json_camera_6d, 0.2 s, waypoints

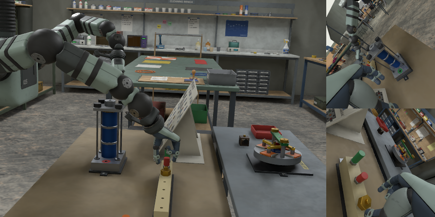R 10 154 1171, -4 98 21, 89 -6 45, 27, tips 12 12 104, 13 67 106, 5 37 62, -8 34 55. L -192 -86 1556, -4 98 21, -21 -22 95, 52, tips 12 -7 105, 20 -71 105, 5 -71 105, -9 -34 55. Base. Camera 502, 4 -98 -21
{"right": {"position": [0.010, 0.154, 1.171], "rotation": [-0.457, -0.208, 0.865, 0.889, -0.064, 0.454], "gripper": 0.027, "thumb": [0.012, 0.012, 0.104], "index": [0.013, 0.067, 0.106], "middle": [0.005, 0.037, 0.062], "ring": [-0.008, 0.034, 0.055]}, "left": {"position": [-0.192, -0.086, 1.556], "rotation": [-0.978, 0.002, -0.210, -0.206, -0.218, 0.954], "gripper": 0.052, "thumb": [0.012, -0.007, 0.105], "index": [0.020, -0.071, 0.105], "middle": [0.005, -0.071, 0.105], "ring": [-0.009, -0.034, 0.055]}, "base": [0.000, 0.000, 0.000]}

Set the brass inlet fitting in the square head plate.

{"right": {"position": [0.009, 0.171, 1.175], "rotation": [-0.457, -0.208, 0.865, 0.888, -0.064, 0.455], "gripper": 0.019, "thumb": [0.013, 0.018, 0.104], "index": [0.013, 0.062, 0.105], "middle": [0.005, 0.037, 0.062], "ring": [-0.008, 0.034, 0.055]}, "left": {"position": [-0.192, -0.086, 1.556], "rotation": [-0.978, 0.002, -0.210, -0.206, -0.218, 0.954], "gripper": 0.052, "thumb": [0.013, -0.007, 0.105], "index": [0.020, -0.072, 0.105], "middle": [0.005, -0.072, 0.105], "ring": [-0.009, -0.034, 0.055]}, "base": [0.000, 0.000, 0.000]}
